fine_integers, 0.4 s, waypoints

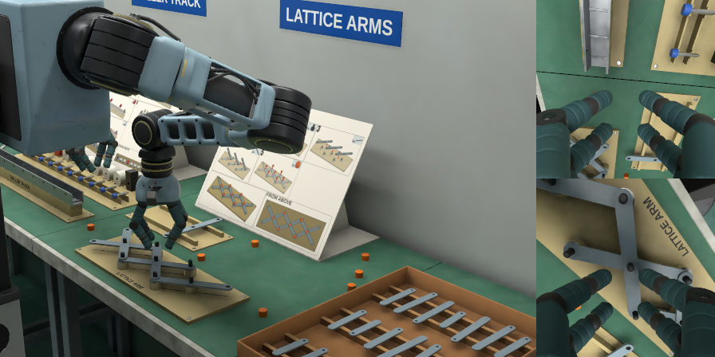R 271 -7 72, 0 1 -100, -75 66 1, 24, tips 18 -20 131, 19 20 131, -19 20 131, -19 -21 131. L 327 335 131, 2 -14 -99, 100 9 1, 23, tips 19 20 131, 19 -20 131, -19 -20 132, -19 20 131. Base. Camera -491 -1167 662, 63 70 -32, 74 -67 1
27109,-677,7154,-12967,28607,147,2388,1844,-2023,13123,1857,1985,13098,-1857,1980,13116,-1857,-2075,13098,32743,33502,13098,20485,22350,-1377,2345,1869,1983,13121,1857,-1982,13135,-1857,-2046,13167,-1857,2014,13125,0,0,0

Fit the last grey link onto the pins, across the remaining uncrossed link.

36146,5510,6575,-5396,30936,89,2230,1844,-1946,13130,1857,1909,13101,-1857,1906,13119,-1857,-1902,13089,32769,33514,13077,20484,22348,-1393,2323,1869,1955,13142,1857,-2047,13136,-1857,-2097,13148,-1857,2065,13119,-11,3,0
